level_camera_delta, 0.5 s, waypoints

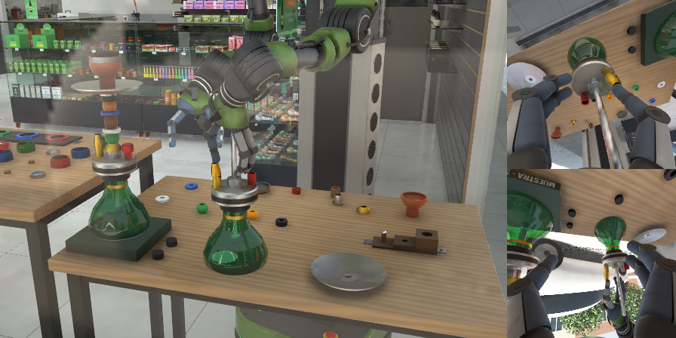R -149 345 1291, 7 76 -64, 100 0 10, 101, tips 0 -60 145, 12 58 146, -12 58 147. L -52 324 1039, -2 98 18, -74 -14 66, 58, tips 0 39 145, 12 -36 146, -12 -36 146. Base. Camera 1277, 0 31 95, 100 0 0

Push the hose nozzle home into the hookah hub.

R500500499500500500499t500500500i500500500m500500500 L502519501500500498487t500496502i500499500m500500500 B500500500
